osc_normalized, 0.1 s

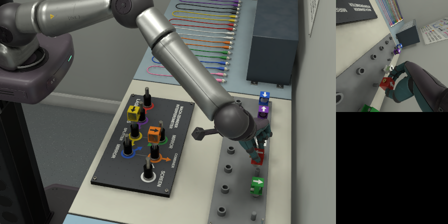R 736 -69 92, 44 1 -90, -2 100 0, 25, tips 15 25 124, 24 65 126, 6 66 125, -10 40 59, -21 40 53. Base. Camera 679 -925 915, -16 75 -64, 98 22 0

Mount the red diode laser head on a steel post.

[-0.091, 0.059, 0.036, -0.008, -0.003, 0.099, 0.78, 0.000, 0.000, 0.000, 0.000, 0.000, 0.000, 0.000, 0.000, 0.000, 0.000, 0.000, 0.000, 0.000, 0.000, 0.000, 0.000, 0.000, 0.000]
